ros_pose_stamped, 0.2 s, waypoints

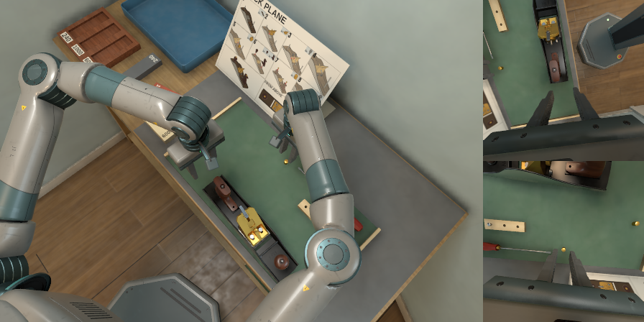R 750 -92 86, -1 0 -100, 29 96 -1, 30. L 550 64 162, 0 0 -100, -96 29 0, 50. Base. Camera 324 -221 1012, 32 23 -92, 57 -82 0
right_pose: {position: {x: 0.7496, y: -0.0919, z: 0.0856}, orientation: {x: -0.148, y: -0.989, z: 0.003, w: 0.006}}
right_gripper: {position: 0.0296}
left_pose: {position: {x: 0.5496, y: 0.0641, z: 0.1621}, orientation: {x: 0.597, y: -0.802, z: 0.000, w: 0.002}}
left_gripper: {position: 0.0498}
base: {forward: 0.0000, left: 0.0000, turn_left: 0.000}

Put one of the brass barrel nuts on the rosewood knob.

right_pose: {position: {x: 0.7535, y: -0.0907, z: 0.0784}, orientation: {x: -0.139, y: -0.990, z: 0.000, w: 0.000}}
left_pose: {position: {x: 0.5493, y: 0.0634, z: 0.1624}, orientation: {x: 0.597, y: -0.802, z: -0.001, w: 0.001}}
